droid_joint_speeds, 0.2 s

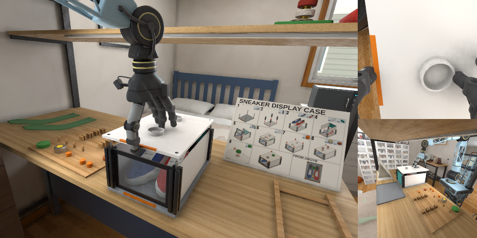R joints -15 0 -28 111 3 63 -30, 567 -104 212, 12 2 -99, 95 27 12, 116, tips 0 -73 176, 30 95 176, 0 65 179, -30 94 176. Torso joints 271. Base. Camera 240 -482 421, 73 61 -31, 65 -76 6

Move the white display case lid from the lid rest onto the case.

[0.00, -0.01, 0.01, 0.04, 0.00, -0.03, 0.01, 0.34, 0.000, 0.000, 0.000, 0.000, 0.000, 0.000, 0.000, 0.000, 0.000, 0.000, 0.000, 0.000, 0.000, 0.000, 0.000, 0.00]
